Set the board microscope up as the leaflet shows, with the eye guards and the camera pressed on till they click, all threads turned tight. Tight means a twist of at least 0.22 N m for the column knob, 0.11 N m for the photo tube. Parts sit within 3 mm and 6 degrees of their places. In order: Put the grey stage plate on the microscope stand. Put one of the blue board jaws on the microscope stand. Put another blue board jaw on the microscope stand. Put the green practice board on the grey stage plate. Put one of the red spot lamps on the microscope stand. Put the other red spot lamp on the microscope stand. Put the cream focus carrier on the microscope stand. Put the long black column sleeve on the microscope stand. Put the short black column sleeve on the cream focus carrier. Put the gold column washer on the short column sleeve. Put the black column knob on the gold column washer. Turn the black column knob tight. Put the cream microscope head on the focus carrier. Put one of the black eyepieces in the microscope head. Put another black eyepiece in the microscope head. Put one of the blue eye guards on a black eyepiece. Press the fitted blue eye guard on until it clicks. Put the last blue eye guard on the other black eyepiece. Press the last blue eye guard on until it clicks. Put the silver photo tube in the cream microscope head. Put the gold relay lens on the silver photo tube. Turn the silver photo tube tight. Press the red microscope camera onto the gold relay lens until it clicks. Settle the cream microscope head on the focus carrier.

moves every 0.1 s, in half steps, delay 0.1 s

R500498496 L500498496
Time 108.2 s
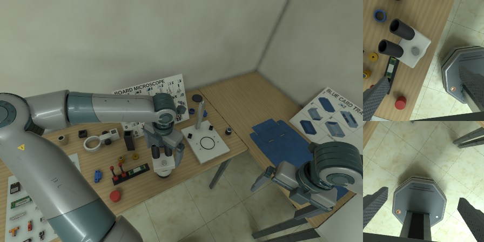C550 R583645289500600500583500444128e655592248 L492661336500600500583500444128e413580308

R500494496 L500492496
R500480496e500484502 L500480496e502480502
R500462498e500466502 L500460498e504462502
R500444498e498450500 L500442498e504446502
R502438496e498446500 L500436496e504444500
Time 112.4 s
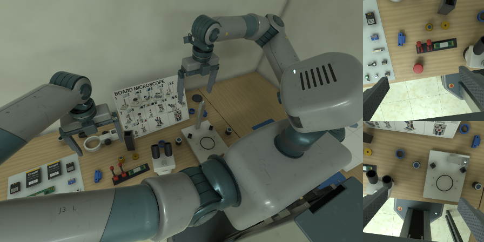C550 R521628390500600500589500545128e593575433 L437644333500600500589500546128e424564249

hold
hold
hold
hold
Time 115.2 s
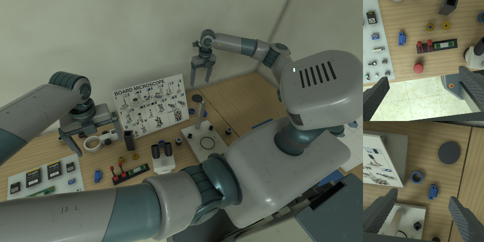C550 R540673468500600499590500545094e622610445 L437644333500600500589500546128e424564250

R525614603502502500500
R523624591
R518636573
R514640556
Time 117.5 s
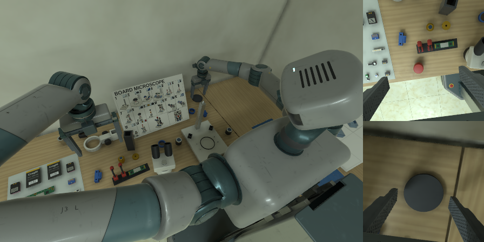C550 R546721493500600500590500544094e612634442 L437644333500600500589500546128e424564250

R502532500502502500500
R502520498
R502508498
hold
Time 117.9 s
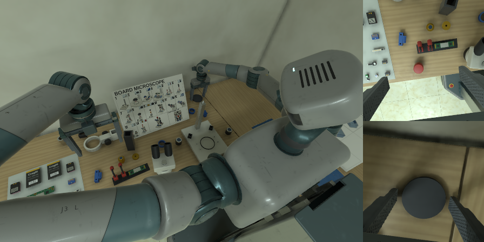C550 R545727493500600500590500543094e610637441 L437644333500600500589500546128e424564250

hold
R502498498500500502460
R502498500500500502460
R502498500500500500460
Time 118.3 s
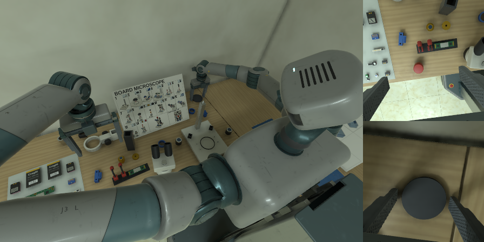C550 R545727493500600501590500543089e610638441 L437644333500600500589500546128e424564250

R502498498500500500490
R502498498500500500490
R502498498500500500490
hold
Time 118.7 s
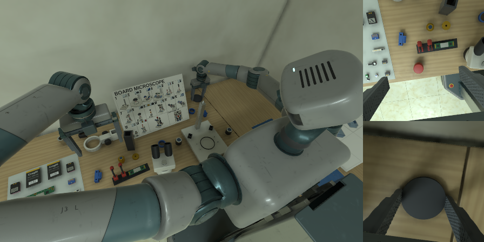C550 R545727493500600501590500543077e610638441 L437644333500600500589500546128e424564250

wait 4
L500498498
L498500496500502500500
L492504494502504500500e500504496
L486506490e500508490
L482508489504506500500e502510484
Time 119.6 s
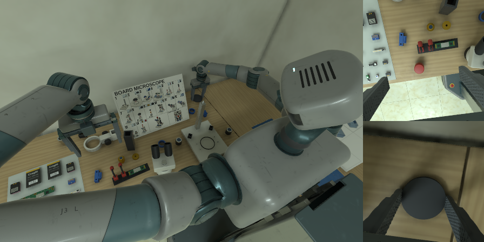C550 R545727493500600501590500543077e610638441 L436644333500600500589499545128e424564249

L478512487504508500500e501514482
L474514485504510500500e499518478
L469520483504510500500e497526476
L465524481506512500500e499528474
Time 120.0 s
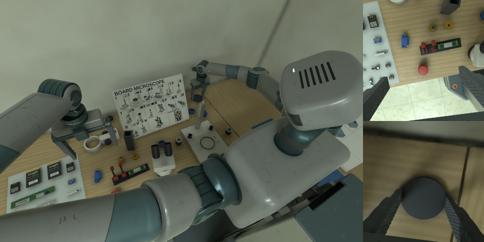C550 R545727493500600501590500543077e610638441 L431647331501600503591498541128e424567245

L463530479506514498500e499530472
L463534477506518498500e499534472
L463538477506520500500e497540474
L465544479506522500500
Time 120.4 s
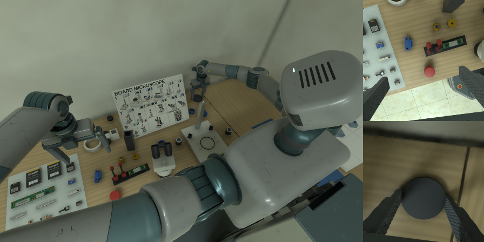C550 R545727493500600500590500543077e610638441 L425652327503600506594495532128e424573239

L465550481506524500500
L467556481506526500500e491558480
L469562483506530500500e489564482
L474566487506532500500e488570486
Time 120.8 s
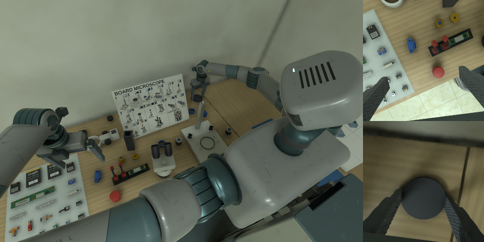C550 R545727493500600500590500543077e610638441 L418663324505599510599493516128e423584233

L478572491506536500500e486574494
L484576496506538500500e484578500
L488578500506540502500e484576506
L490578506504542502500e482574511
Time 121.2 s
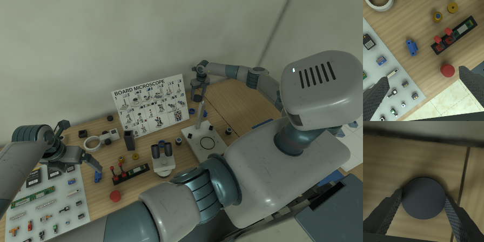C550 R545727493500600501590500543077e610638441 L414676323509599512599492493128e421595232

L494578510504546502500e481570521
L496576514504548504500e481564523
L500576516504548504500e479560529
L501572518502550506500e481556535
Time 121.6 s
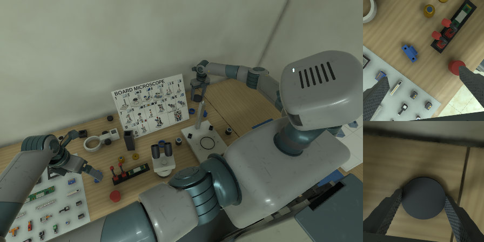C550 R545727493500600501590500543077e610638441 L413688325511599512595493469128e419603234

L503570522502550506500
L503566524502550506500
Re492502500 L503562524500550508500e481540545
L503556522500550508500e481534547
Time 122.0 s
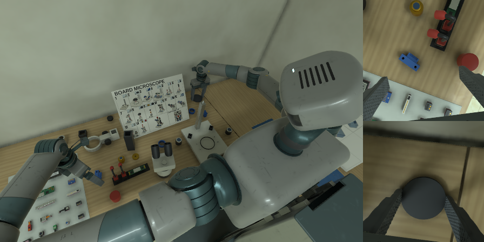C550 R545727493500600501590500543077e610638441 L413700329511599510582496443128e417612239

R504498498 L501552524498552510500e480526551
L497552526498556512500e480524555
L497546524498552510500e482518555
L495536518498546510500e485512546
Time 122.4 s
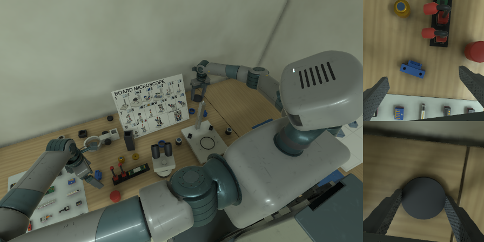C550 R545727493500600501590500543077e610638441 L412709333509599507562500422128e414617246

L494530514496540510500e487508542
L494524512496538510500e487502540
L492520512496534508500
L490516510496530508500
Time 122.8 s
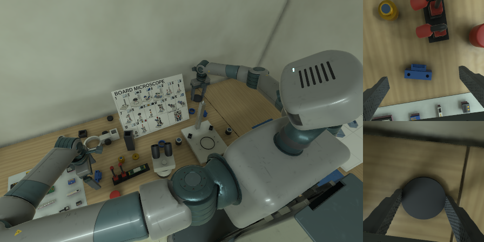C550 R545727493500600501590500543077e610638441 L411715336505600503541501409128e412618253

L490512508498524506500
L494510506498522506500e493496528
L496506504498516504500
L496504504498512504500
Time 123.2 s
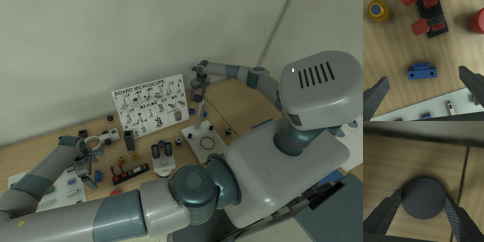C550 R545727493500600500590500543077e610638441 L409717337502600501527500404128e411618257

L498502502498508502500
L500500500
L500498500500502502500
hold
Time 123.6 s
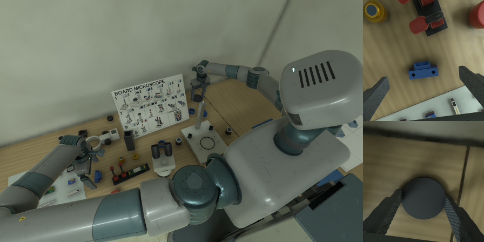C550 R545727493500600500590500543077e610638441 L409718338501600500522500403128e410617259

hold
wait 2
L504496498
L506494498
hold
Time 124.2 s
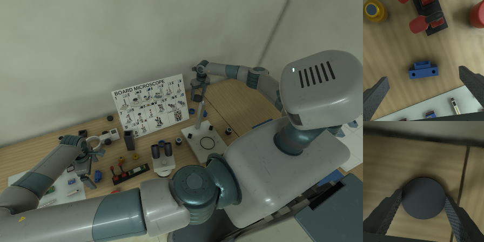C550 R545727493500600500590500543077e610638441 L408718338500600500522500403128e410617259

hold
hold
R502480498 L502498498500500500460
R504460498 L502498498500500500460
R510436492 L502498498500500500460
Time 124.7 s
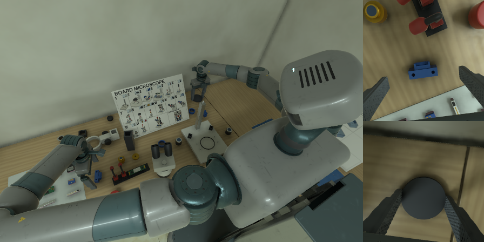C550 R545726493500600501590500543077e611636442 L409718338500600500522500403101e410617259

R519428481 L504496500500500500484
R537438461 L504496500
R550456442
R568476418e602480501
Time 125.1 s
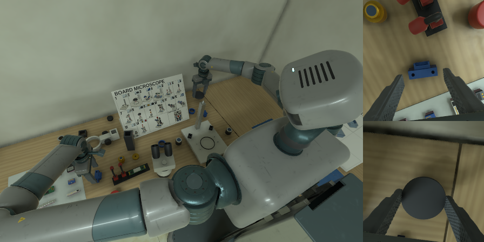C550 R548716490500600501590499543077e618632443 L409718338500600500522500403072e410617259

R579486398498498500500
R584488377
R580488366
R570490356
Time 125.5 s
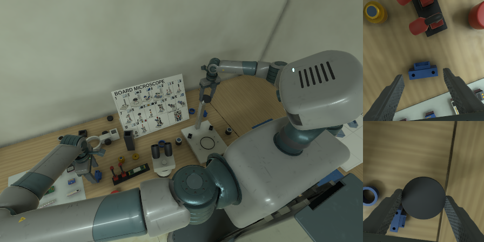C550 R559713475500600502590499544077e637628442 L409718338500600500522500403072e410618259

R558490350
R539490345
R525490341
R507490340
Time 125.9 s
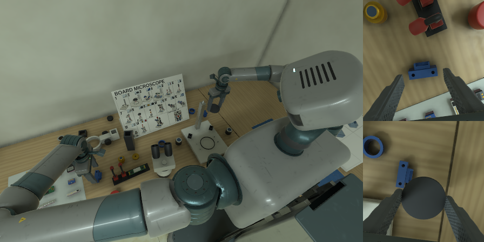C550 R569711450500600502590499544077e653628439 L409718338500600500522500403072e410618259

R491490340496498500500e480512505
R473490345
R461490347
R450490353
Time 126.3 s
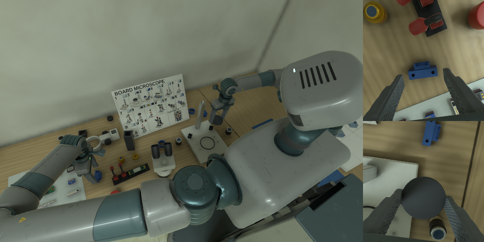C550 R569709424500600501590500544077e652630439 L409718338500600500522500403072e410618259

R444492364
R447498386
R453508409
R466530437
